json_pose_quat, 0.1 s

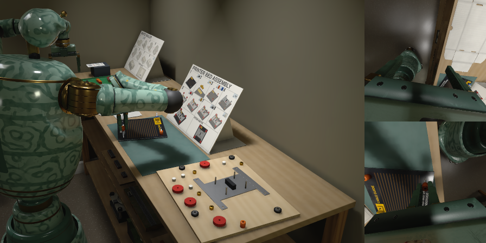R 403 -111 58, 1 0 -100, -86 51 0, 15. L 463 286 239, 0 0 -100, 78 -62 0, 110. Base. Camera -659 -1074 720, 78 48 -41, 53 -85 1
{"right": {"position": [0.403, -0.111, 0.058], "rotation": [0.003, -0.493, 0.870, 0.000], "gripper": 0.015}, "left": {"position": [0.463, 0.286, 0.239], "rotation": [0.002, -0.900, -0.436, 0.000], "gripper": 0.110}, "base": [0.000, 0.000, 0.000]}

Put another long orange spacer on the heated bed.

{"right": {"position": [0.404, -0.111, 0.055], "rotation": [0.003, -0.492, 0.871, 0.000], "gripper": 0.000}}
